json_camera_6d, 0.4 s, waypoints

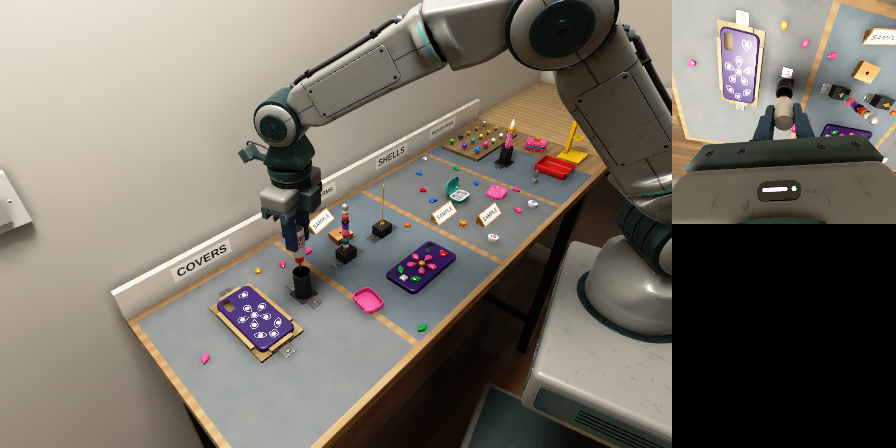R -68 26 745, 3 80 60, 48 -54 69, 25. Base. Camera 611, -4 -79 -61
{"arm": {"position": [-0.068, 0.026, 0.745], "rotation": [-0.876, -0.272, 0.398, 0.481, -0.541, 0.690], "gripper": 0.025}, "base": [0.000, 0.000, 0.000]}

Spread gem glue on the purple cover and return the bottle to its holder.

{"arm": {"position": [-0.066, 0.058, 0.771], "rotation": [-0.876, -0.270, 0.400, 0.482, -0.542, 0.689], "gripper": 0.024}, "base": [0.000, 0.000, 0.000]}
